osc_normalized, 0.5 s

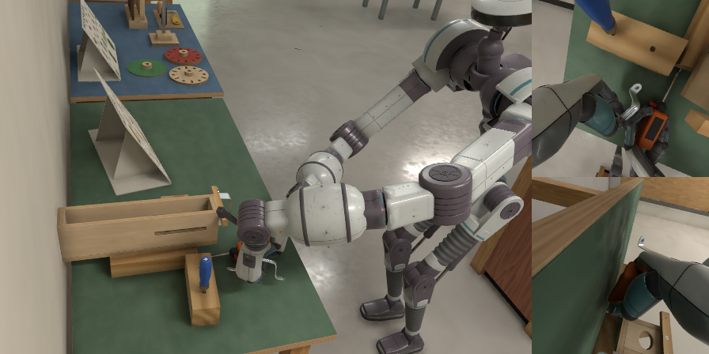R 837 200 831, 93 -1 -36, 2 100 2, 35, tips 28 30 154, 30 87 155, 6 85 154. L 821 292 885, -49 -63 -61, -28 -55 79, 1, tips 22 -47 153, 29 -69 155, 5 -69 154. Base. Camera 1146 1197 1888, -26 -76 -60, -97 23 13

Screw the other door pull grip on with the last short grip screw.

[0.000, 0.000, 0.000, 0.000, 0.000, 0.000, 0.66, 0.000, 0.000, 0.000, 0.000, 0.000, 0.000, 0.003, 0.008, 0.008, 0.000, 0.000, 0.000, 0.000, 0.000, 0.000, 1.00, 0.000, 0.000, 0.000, 0.000, 0.000, 0.000, 0.000, 0.000, 0.000, 0.000, 0.000, 0.000]
